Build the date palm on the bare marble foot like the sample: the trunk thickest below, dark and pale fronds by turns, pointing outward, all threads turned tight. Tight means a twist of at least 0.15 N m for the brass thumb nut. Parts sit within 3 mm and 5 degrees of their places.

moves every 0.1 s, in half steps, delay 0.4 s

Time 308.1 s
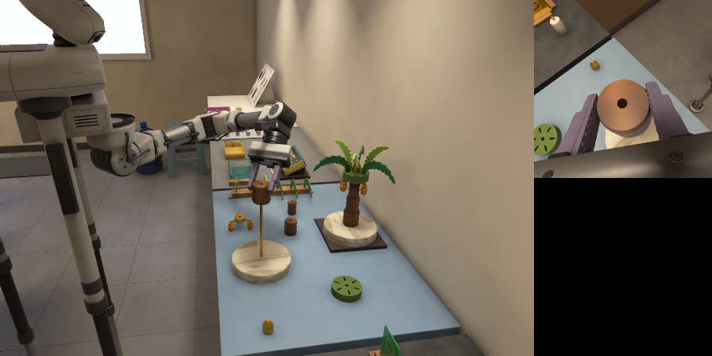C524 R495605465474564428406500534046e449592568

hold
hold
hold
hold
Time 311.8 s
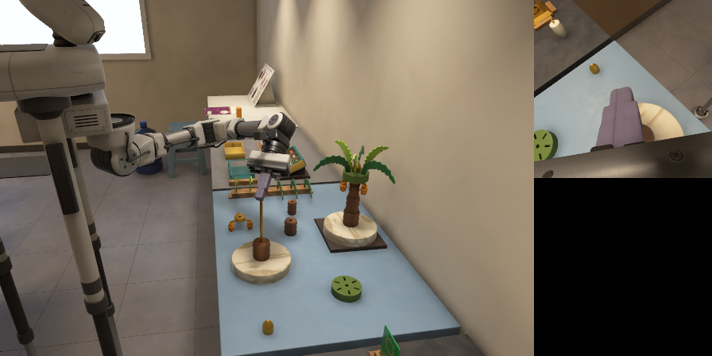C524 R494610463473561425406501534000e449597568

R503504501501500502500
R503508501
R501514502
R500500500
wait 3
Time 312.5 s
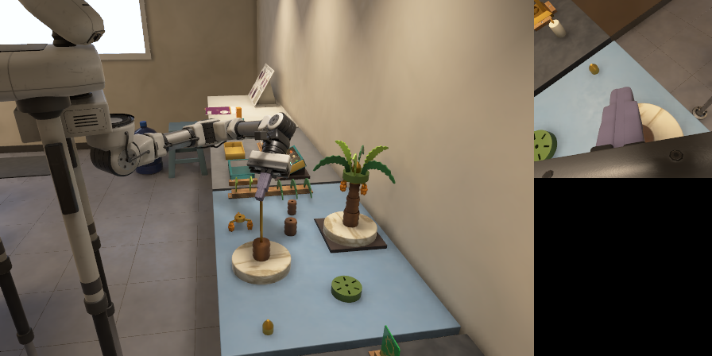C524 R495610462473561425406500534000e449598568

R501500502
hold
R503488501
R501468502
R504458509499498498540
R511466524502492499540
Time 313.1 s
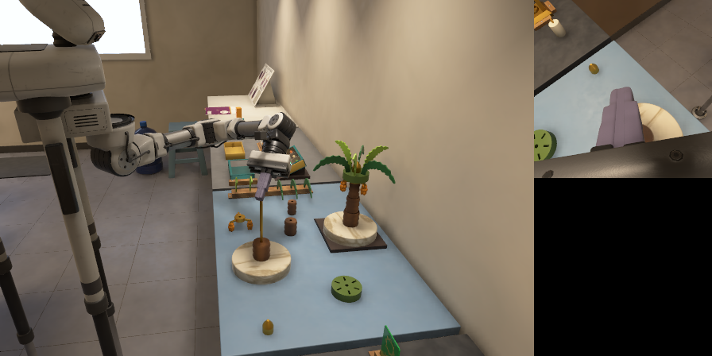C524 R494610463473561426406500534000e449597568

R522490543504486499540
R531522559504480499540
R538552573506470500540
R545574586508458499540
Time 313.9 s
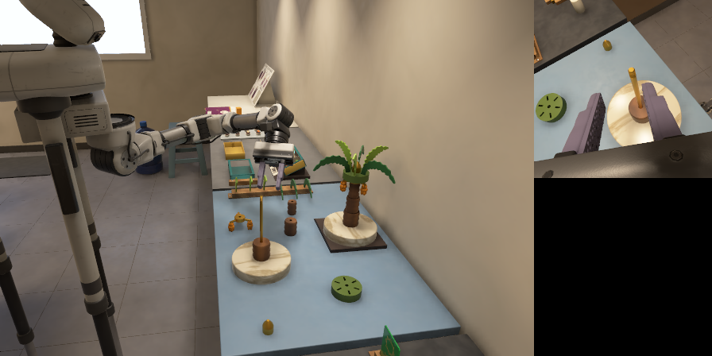C524 R502609477488564424401500516046e442595573

R540596583511454502500
R534584573507464502500
R525568557505474502500
R516548537504484500500
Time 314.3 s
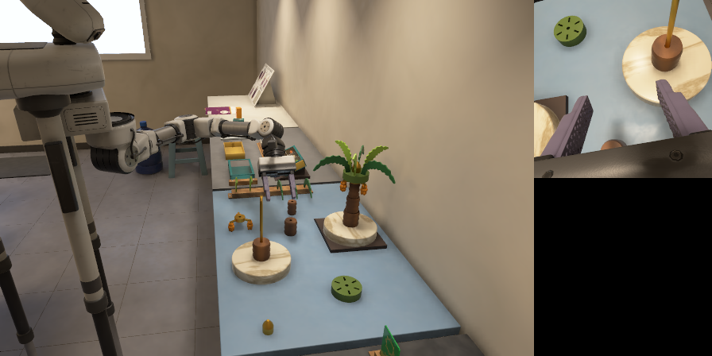C524 R512629496516570431403500478066e427598581

R510526520503492501500
hold
R501502502
hold
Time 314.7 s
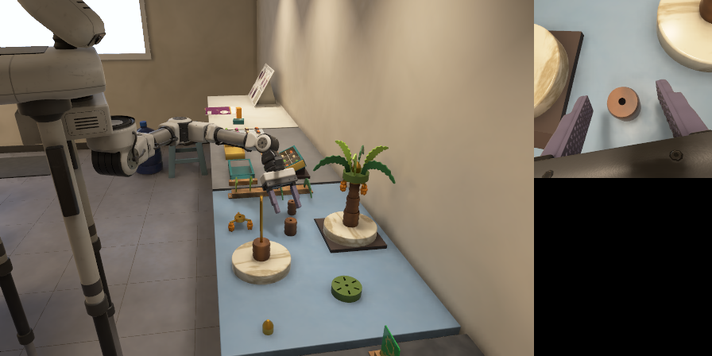C524 R518645510530574440411500455066e419601584

hold
R501520491
R503538484
R505550479
R506550483
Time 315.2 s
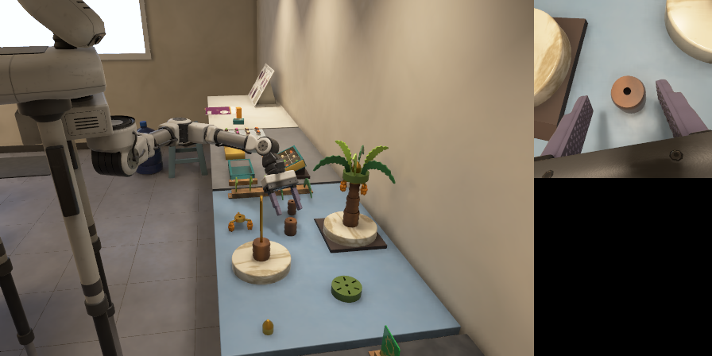C524 R519647512531574441412500453066e419601584

R505544485
R505534490
R504518494
hold
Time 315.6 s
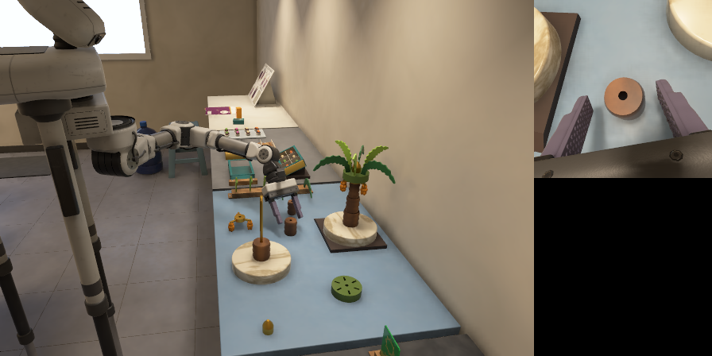C524 R519655508531574441412500453066e420604583

hold
R501500502500500500460
R501500502500500500460
R500500500500500500460
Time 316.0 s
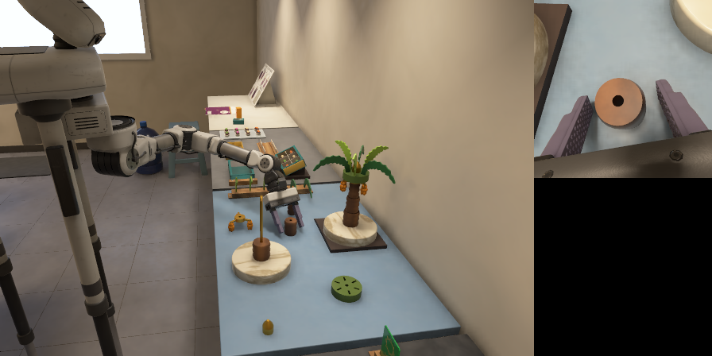C524 R520661506531574441412500453066e422608582

R500500500500500500460
R500500500500500500460
R500500500500500500490
R500500500500500500490
R500500500500500500490
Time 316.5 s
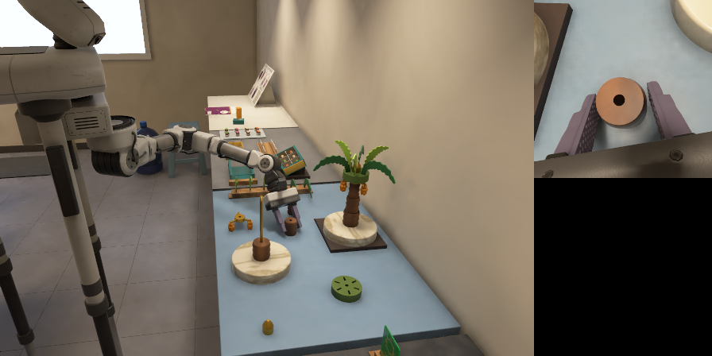C524 R520661507531574441412500453042e423608582

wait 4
R500478500
R499450498
R494420485500504500500
R491402469500506500500
R488390451500510500500
R484386440500512500500
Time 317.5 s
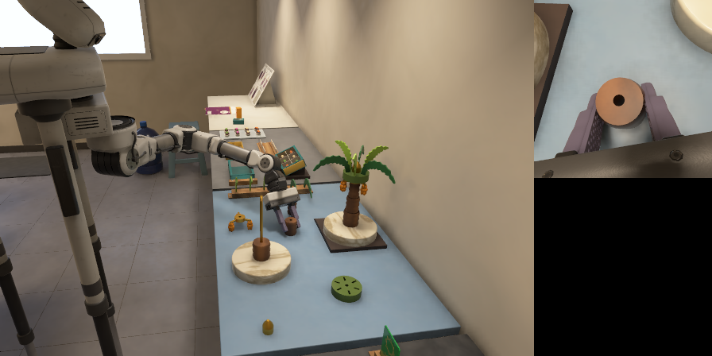C524 R521660507531574441412500453038e423607582

R480388429500514500500
R478392425499514498500
R478398419497516499500
R477404417498514501500
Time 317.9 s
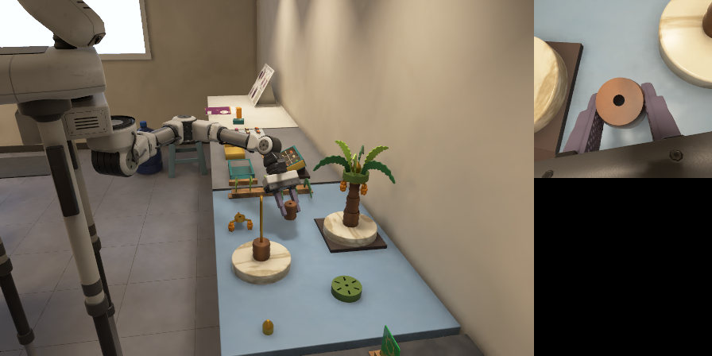C524 R519641501529575440410500457038e425597582

R479416420498512501500
R482432428500508500500
R487454447500506500500
R492472467
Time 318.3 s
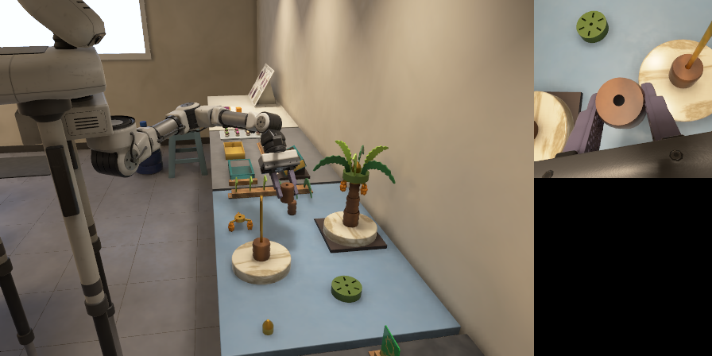C524 R515618486523575437406501466038e432585578

R496488484
hold
R500500500
hold
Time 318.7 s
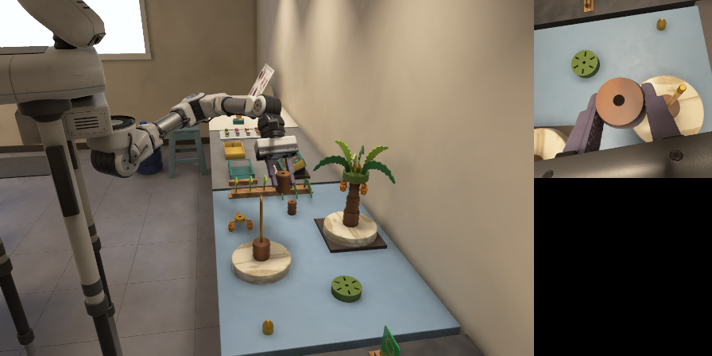C524 R511604471519575436404501472038e439576573

R497500499
R481500494
R462502489
R446502486
R441502484
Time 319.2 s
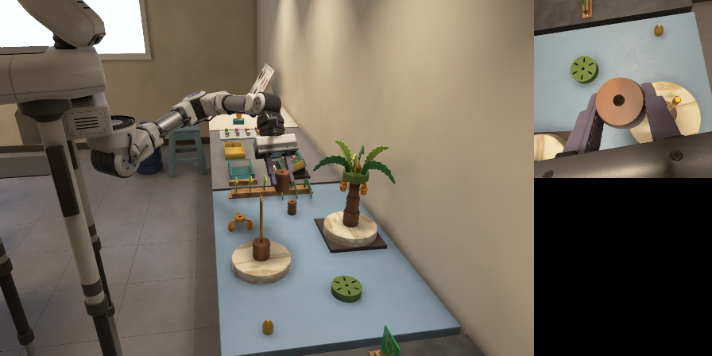C524 R510602469518575436404500473038e440575572

R455506487
R471510492
R488512496498500501500
R496514500
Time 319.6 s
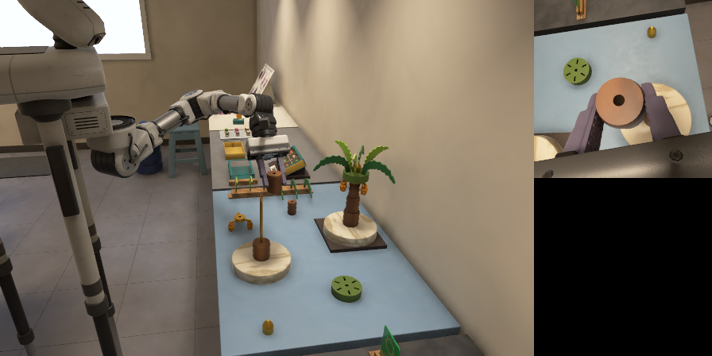C524 R504603467519575436404501473038e437574573

R500516500
R500514500
R500508500
hold
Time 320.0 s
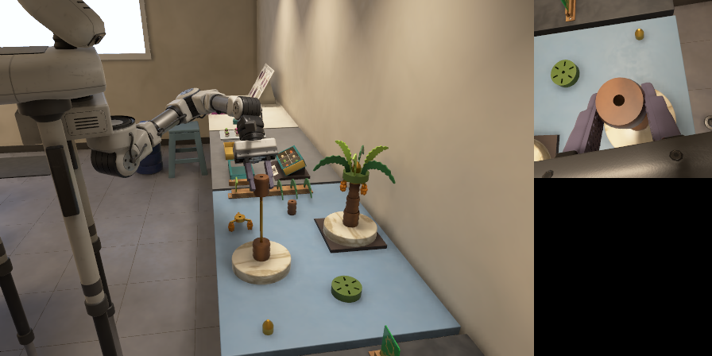C524 R497604465519574436404500473038e434574575

hold
R500520500
R500544500
R500564500
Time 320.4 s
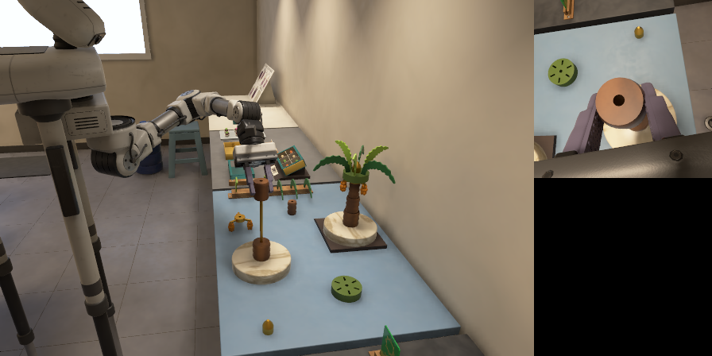C524 R497607465519574436404500473038e434575575

R500574500
R500578500
R500578500
R500576500
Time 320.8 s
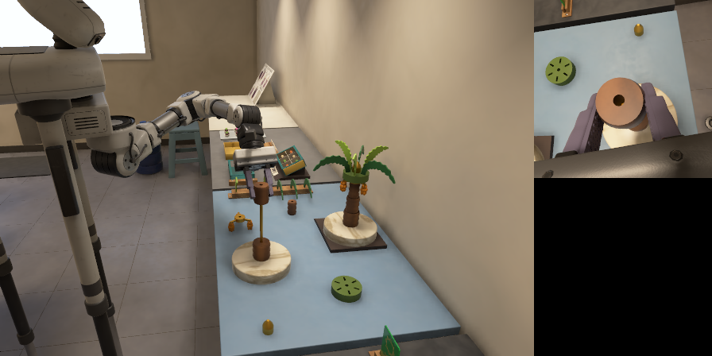C524 R497611465519574436404500473038e434577576

R500572500
R499556503
R499540503
R500530500e505502496
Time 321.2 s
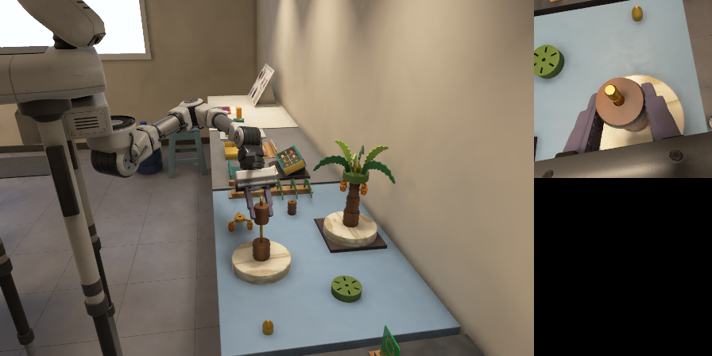C524 R497627465519574435404500473038e435583577

R500524500e502498499
R501512502e503500497
Re500504500
hold
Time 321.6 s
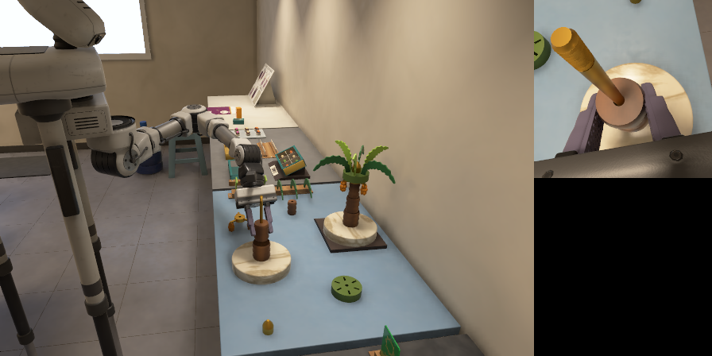C524 R497639465519574435404500473038e435588577

hold
R500502500500500500500
hold
hold
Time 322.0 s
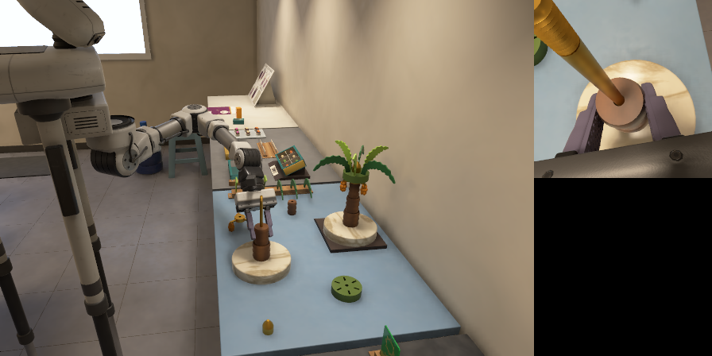C524 R497641465519574435404500473038e436588577

hold
R500500500
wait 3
R500500500500500500518
hold
hold
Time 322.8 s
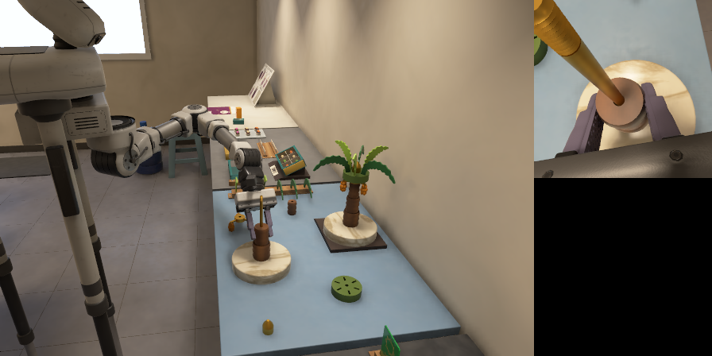C524 R497641465519574435404500473038e436588577

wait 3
R499496503
R495486515502500499500
R495474532503502501500
R499470554507504502500
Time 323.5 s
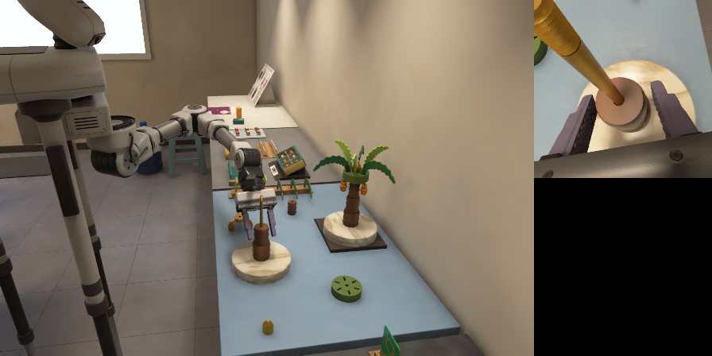C524 R497641465519574435404500473056e436588577

R511476575514508503500
R526494597523512504500
R540510611530518506503
R547522621537522508500
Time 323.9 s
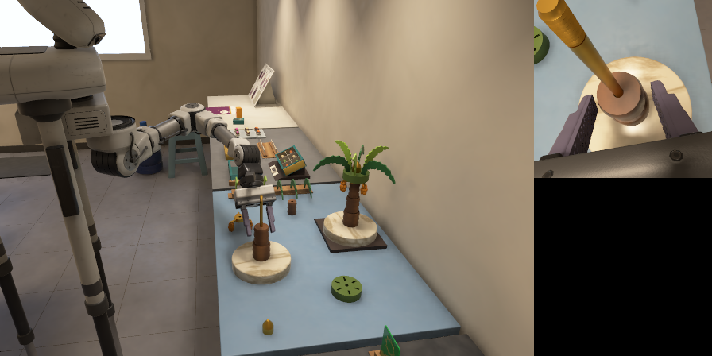C524 R496638468518575436404500473056e433587578

R551528624543524505500
R553530625546524504500
R554528627548524501500
R554528627545524500500
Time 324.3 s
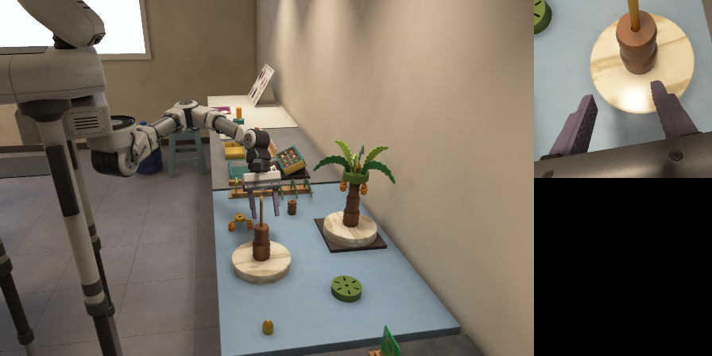C524 R500636487511583446402501481056e428584580

R553526625542522497500
R549522614533518496500
R540518596526514497500
R528514569518508497500
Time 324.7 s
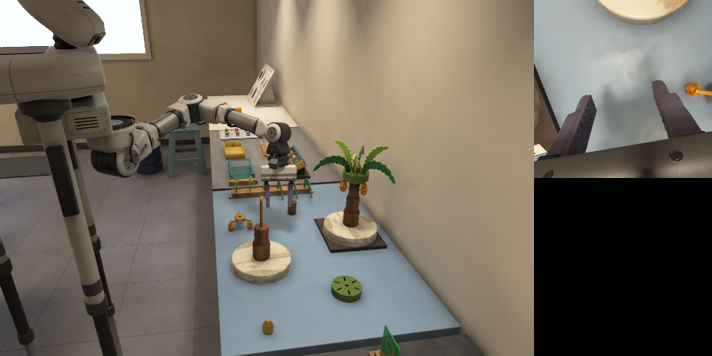C524 R511642513500596473400500499059e434578576

R518508542510504498500
R509504518
R504502505
hold
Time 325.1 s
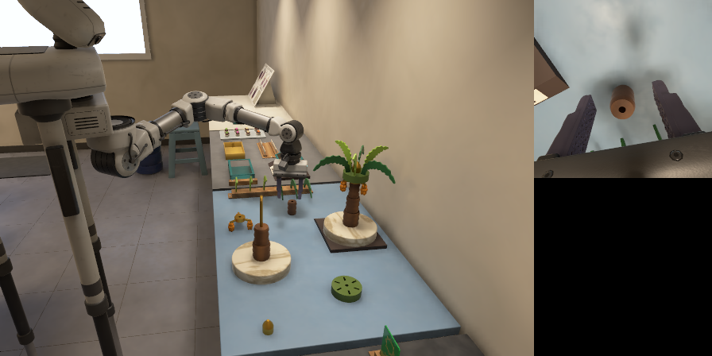C524 R520646536499600495401500512059e438576573

hold
R499518498
R499534498
R499546498
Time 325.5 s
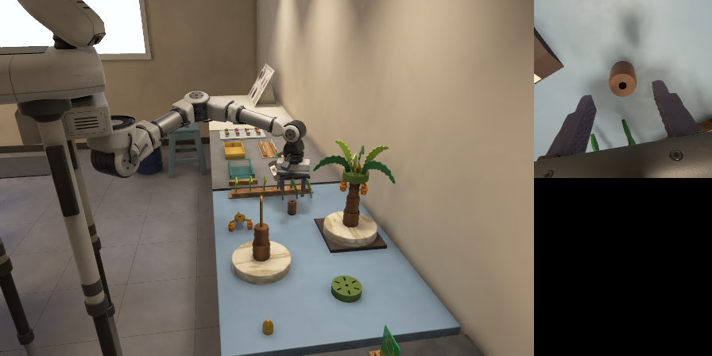C524 R522647542500600500401500514059e439576573

R499544498
R500538500
R500528500
R500514500
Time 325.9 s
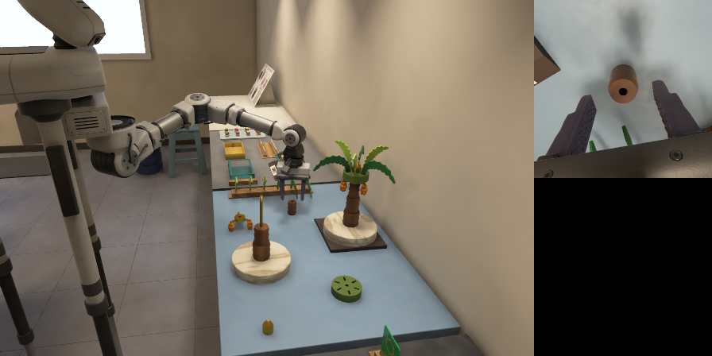C524 R522652542500600500401500514059e439577573

R500504500
hold
R500500500500500500460
R500500500500500500460
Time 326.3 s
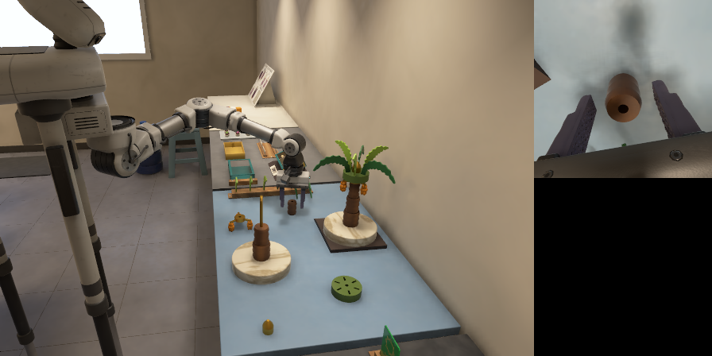C524 R522659541500600500401500514059e440581573

R500500500500500500460
hold
R500500500500500500460
R500500500500500500460
R500500500500500500470
hold
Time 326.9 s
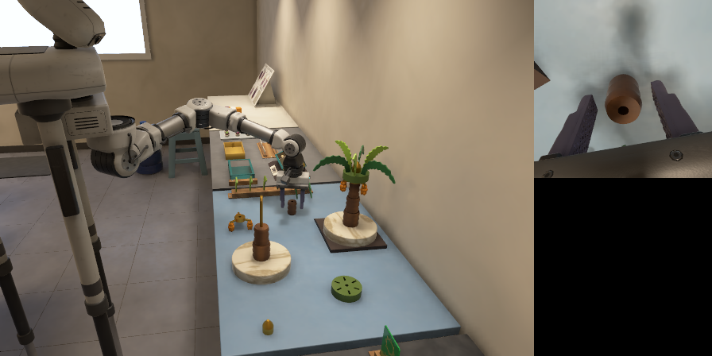C524 R522659541500600500401500514049e440582573

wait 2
R500478500
R499452498
R494428483500504500500
R489416464500508500500
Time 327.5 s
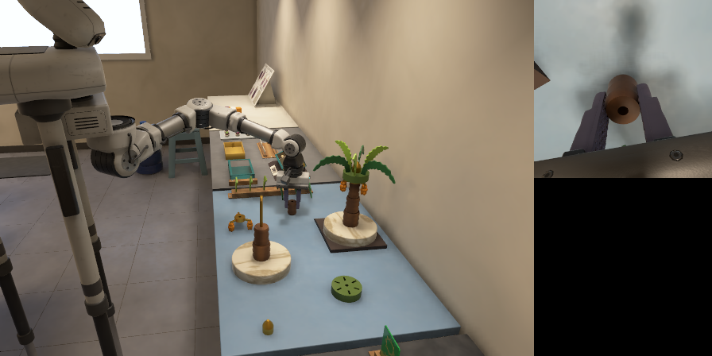C524 R522659541500600500401500514029e440582573

R479408439500512500500
R472408421500514500500
R468412409500518500500
R468418403501520502500e513476482
